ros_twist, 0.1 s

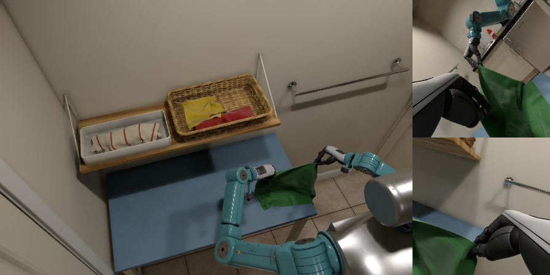R 473 -90 217, 16 46 -87, 98 -1 18, 0, tips 15 45 124, 22 51 126, 5 47 125. L 477 141 198, 21 -33 -92, -11 93 -35, 0, tips 15 -45 122, 22 -54 125, 3 -51 123. Base. Camera -132 550 1386, 60 -14 -79, -27 -96 -3

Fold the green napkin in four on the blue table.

right_twist: {linear: {x: 0.093, y: -0.008, z: -0.101}, angular: {x: -0.01, y: -0.14, z: 0.04}}
right_gripper: {position: 0.000}
right_thumb: {thumb_x: 0.000, thumb_y: 0.000, thumb_z: 0.000}
right_index: {index_x: 0.000, index_y: 0.000, index_z: 0.000}
right_middle: {middle_x: 0.000, middle_y: 0.000, middle_z: 0.000}
left_twist: {linear: {x: 0.091, y: 0.003, z: -0.087}, angular: {x: 0.08, y: -0.05, z: -0.01}}
left_gripper: {position: 0.000}
left_thumb: {thumb_x: 0.000, thumb_y: 0.000, thumb_z: 0.000}
left_index: {index_x: 0.000, index_y: 0.000, index_z: 0.000}
left_middle: {middle_x: 0.000, middle_y: 0.000, middle_z: 0.000}
cmd_vel: {linear: {x: 0.000, y: 0.000}, angular: {z: 0.00}}
